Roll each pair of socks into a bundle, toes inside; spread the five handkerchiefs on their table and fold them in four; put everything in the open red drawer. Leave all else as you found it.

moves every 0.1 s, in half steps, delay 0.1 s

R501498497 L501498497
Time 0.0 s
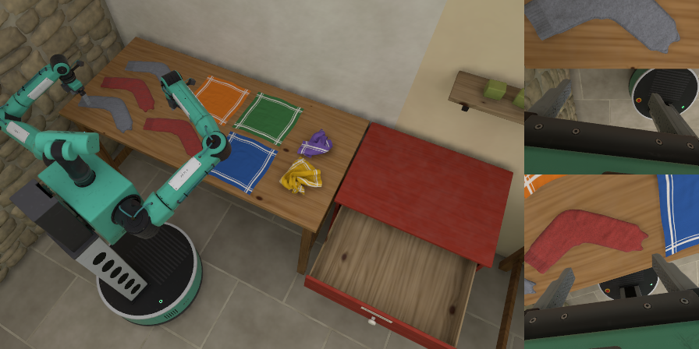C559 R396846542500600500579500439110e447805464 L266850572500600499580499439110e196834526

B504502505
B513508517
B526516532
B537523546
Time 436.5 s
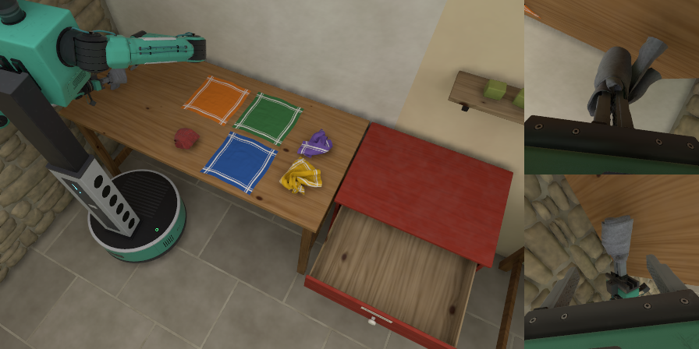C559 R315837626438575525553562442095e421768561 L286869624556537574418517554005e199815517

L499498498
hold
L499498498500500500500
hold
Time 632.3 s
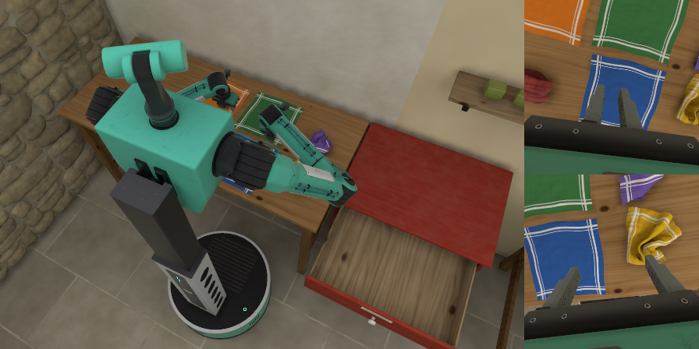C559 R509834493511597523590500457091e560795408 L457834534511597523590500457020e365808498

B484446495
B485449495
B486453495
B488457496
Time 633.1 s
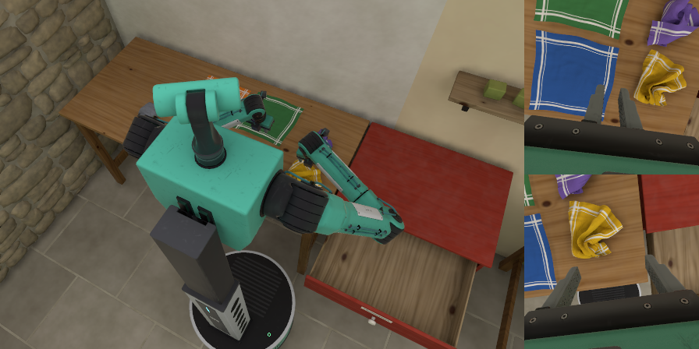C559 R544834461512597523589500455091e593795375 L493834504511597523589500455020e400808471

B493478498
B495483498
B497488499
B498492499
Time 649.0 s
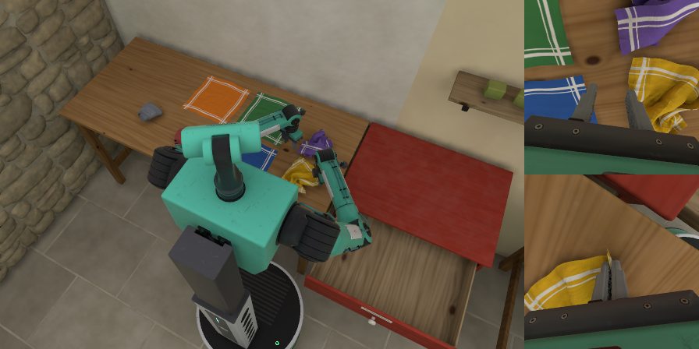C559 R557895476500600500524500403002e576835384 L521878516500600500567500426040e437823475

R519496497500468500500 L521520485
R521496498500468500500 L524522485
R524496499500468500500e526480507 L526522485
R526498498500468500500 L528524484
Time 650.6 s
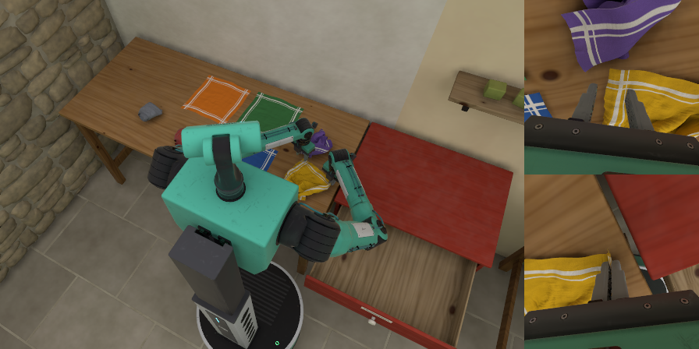C559 R570895476496600504571506430002e587828383 L535892509500600500567500426040e451824469

R496498497520500521500 L512510492500496500500
R499498498522500520500 L511510495500496500500
R498498501522500520500 L509512495500496500500
R499498498520500521500 L510512493500496500500
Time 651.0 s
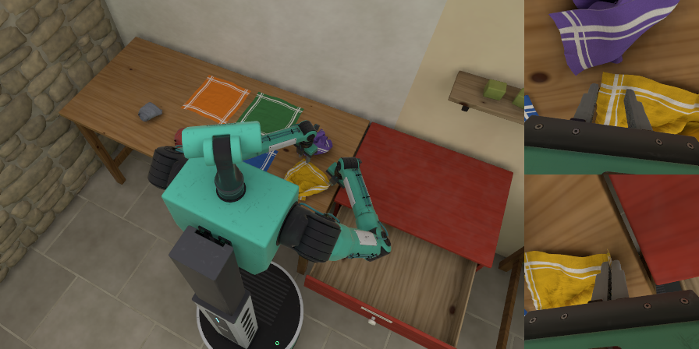C559 R570895476480596520568528432002e590830373 L538894508500600500569500428037e455824467

R497498499519500520500 L510510493
R499498498513502512500 L505512497
L500514500
L497516499
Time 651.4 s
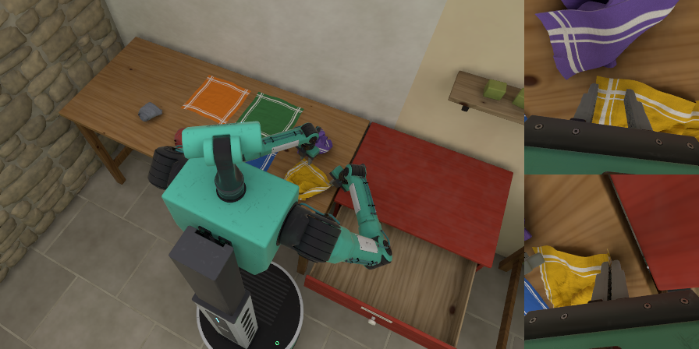C559 R570895475470590530564543436002e590831366 L540898507500600500570500429037e458823466

L497514499500500500493
L498508496
L502500495502498499493
R497496499 L502498495
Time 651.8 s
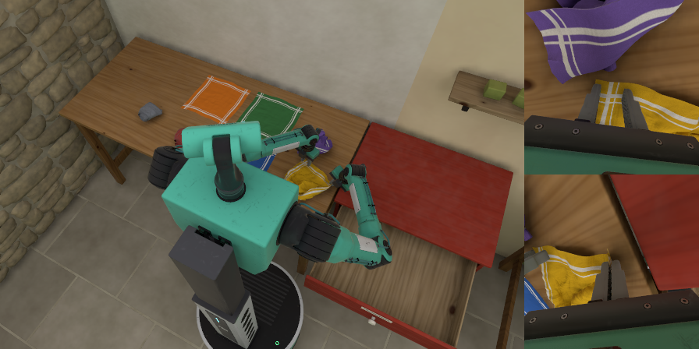C559 R570895476470591530564542436002e590831366 L540900507500600500570500429025e460823465

L502498495500500500492
L502498495499500498494
L502498495499500498496
L501498493
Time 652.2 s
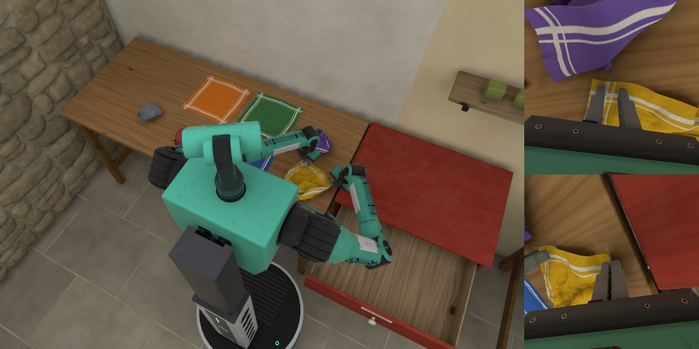C559 R570895476470591530564542436002e590831366 L541901506500600500571500430019e460823464

R497498499 L504496494500500500495
L502498495
L502498495500500500494
L501498493
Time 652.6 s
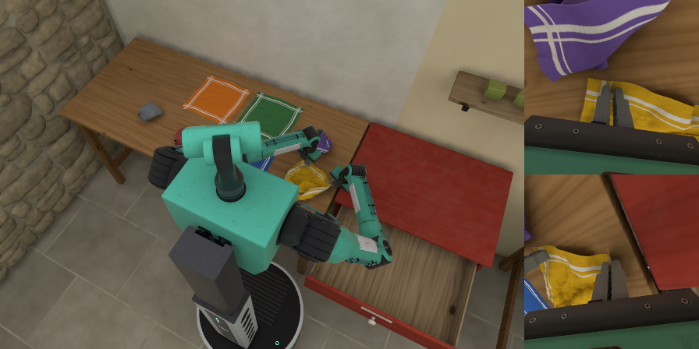C559 R570895476470591530564542436002e590831366 L542900505500600500571500429006e461823464

L502496495
L500498496
hold
L497498499
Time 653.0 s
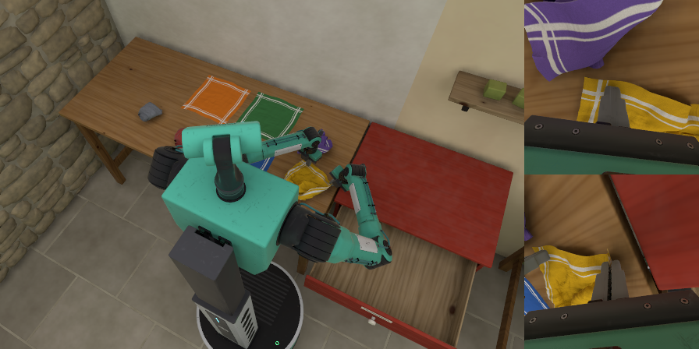C559 R570895476470591530564542436002e590831366 L543901504500600500571500429000e462823464

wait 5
R496496500 L496496500
hold
hold
hold
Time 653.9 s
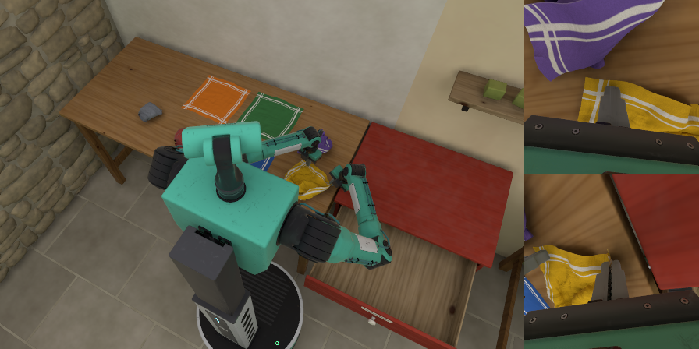C559 R570895476470591530564542436002e590831366 L543900504500600500571500429000e461823464

L497494499
L496488500500500500513
L493490504
L491494505500500500525
L492498506
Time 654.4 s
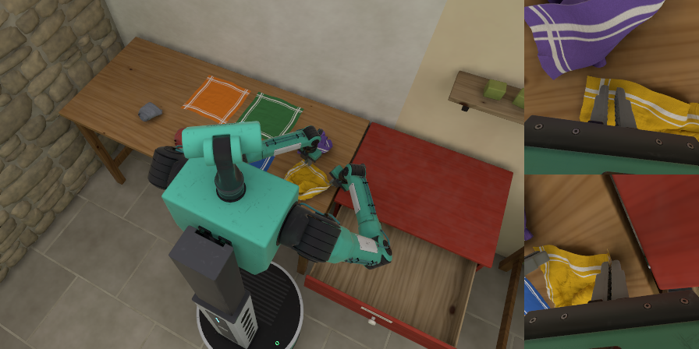C559 R570895476470591530564542436002e590831366 L542899504500600500571500430013e461823464

L492498506500500500513
L492498506
L494498505
L495502503
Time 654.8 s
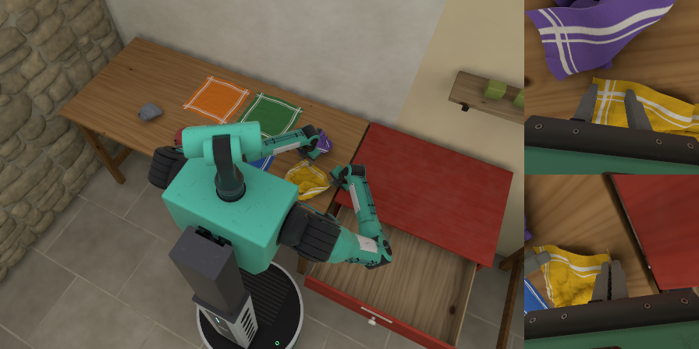C559 R570895476470591530564542436002e590831366 L541899506500600500571500430038e460823465

L496508500
L496510497
L496508497
L497504499
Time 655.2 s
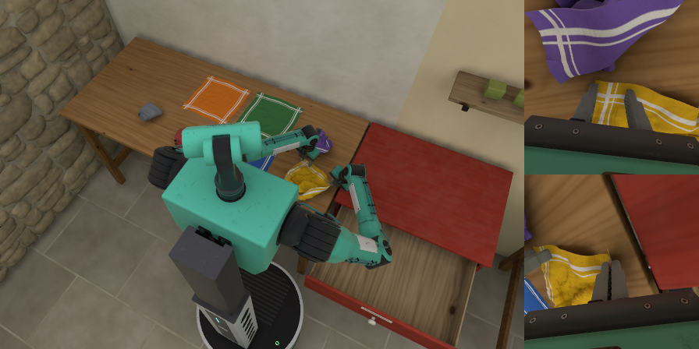C559 R570895476470591530564542436002e590831366 L541901507500600500571500430038e460823465

hold
hold
L497502499
L499502498502500499492
L500502496
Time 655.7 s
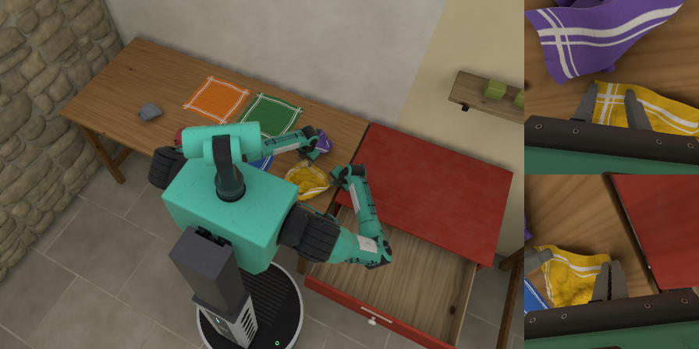C559 R570895476470591530564542436002e590831366 L541901507500600500571500430038e461823465

L502502495499500498493
L501502493
L501502493500500500494
L503502492
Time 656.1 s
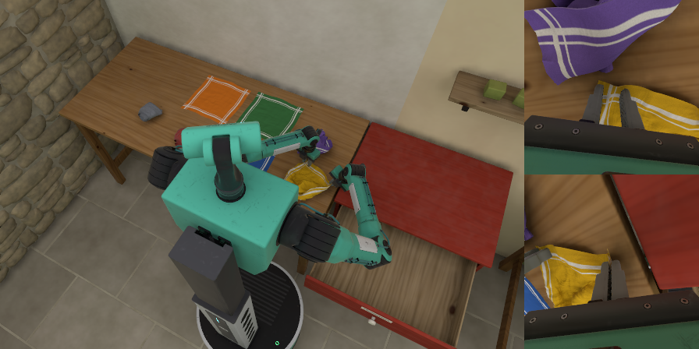C559 R570895476470591530564542436002e590831367 L541901506500600500571500430024e461823464

L503502492500500500493
L503502492
L501502493499500498497
L502502495
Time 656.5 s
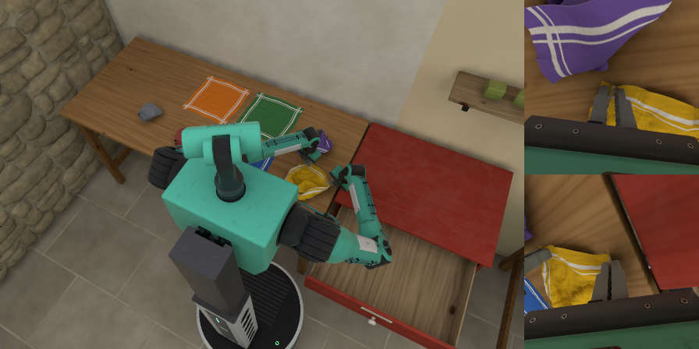C559 R570895476470591530564542436002e590831367 L542901505500600501571501430011e462823464

L502502495498500501495
L503502492
L501502493
hold
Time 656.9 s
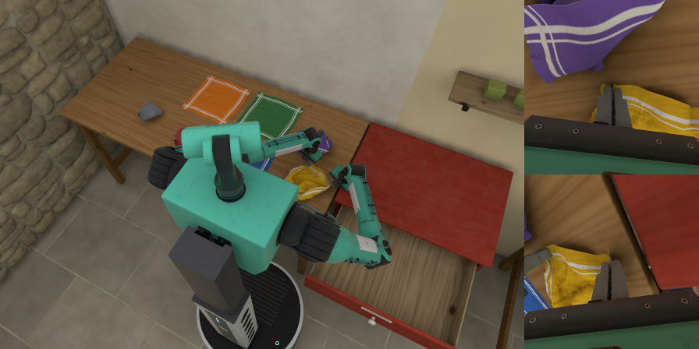C559 R570895476470591530564542436002e590831367 L544901504500600500571500429002e463823463

hold
hold
R497492499498498496500 L494492496494498492500
R497486499495496496500 L489480497488498486500e468508512
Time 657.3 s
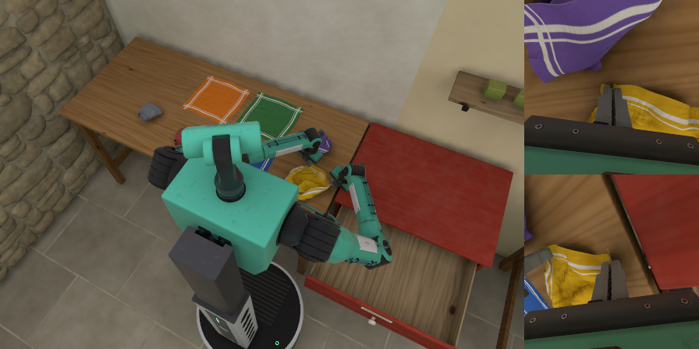C559 R570895476470591530564542436002e590831367 L544901503500600499571499430002e463823463

R496482497495494494500 L485472497486496485500e463508515
R495482498495494494500 L484470495486496485500
R494480496495496494500 L486468494486496485500
R495478498495496494500 L486466494486496485500
